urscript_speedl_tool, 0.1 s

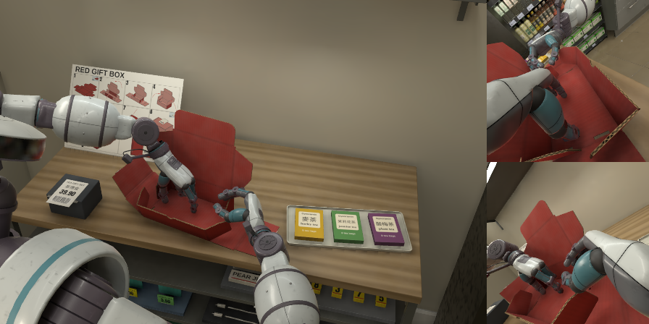R -48 976 1134, -83 27 49, 44 -23 87, 21, tips 24 45 149, 30 79 152, 8 93 153. L -179 1035 1202, 1 100 0, -90 0 43, 54, tips 21 -7 153, 21 -109 155, 9 -54 93. Base. Camera 1057, 1 59 81, 100 -2 0

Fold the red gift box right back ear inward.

speedl(in_tool([-0.007, 0.000, 0.004, 0.00, 0.03, -0.04]), a=5) # right
rq_move(179) # right
set_thumb([-0.005, -0.034, 0.006]) # right
set_index([0.000, 0.024, 0.005]) # right
set_middle([-0.006, 0.012, 0.005]) # right
speedl(in_tool([0.000, 0.000, 0.000, 0.00, 0.00, 0.00]), a=5) # left
rq_move(173) # left
set_thumb([0.000, 0.000, 0.000]) # left
set_index([0.000, 0.000, 0.000]) # left
set_middle([0.000, 0.000, 0.000]) # left
set_base([0.000, 0.000, 0.00])
